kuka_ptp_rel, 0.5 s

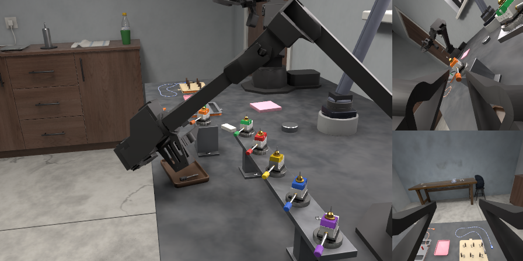R joints -101 -67 148 87 109 101, 253 -485 1126, 99 13 -11, 13 -99 -6, 66. L joints 21 47 83 79 100 -4, 400 128 891, -58 -81 -3, -47 37 -81, 26. Camera 438 882 1167, -6 -93 -36, -100 8 -3

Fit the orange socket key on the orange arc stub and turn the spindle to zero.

L: PTP_REL {A1 0.05, A2 -0.01, A3 0.01, A4 0.00, A5 -0.01, A6 -0.09}
L: GRIP(2.3)
